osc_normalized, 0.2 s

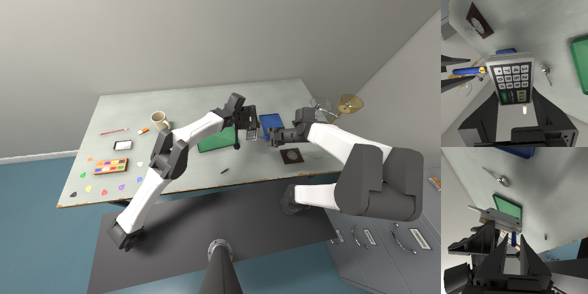R 359 -293 154, 47 62 -63, -83 8 -55, 24. L 439 -256 133, 29 -77 -57, 47 63 -62, 65. Camera 19 -12 729, 49 -9 -87, -18 -98 0

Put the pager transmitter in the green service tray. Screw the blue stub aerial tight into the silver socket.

[-0.010, 0.001, -0.002, 0.139, 0.169, -0.179, 0.82, -0.010, 0.000, -0.001, 0.003, 0.002, -0.009, -0.45]
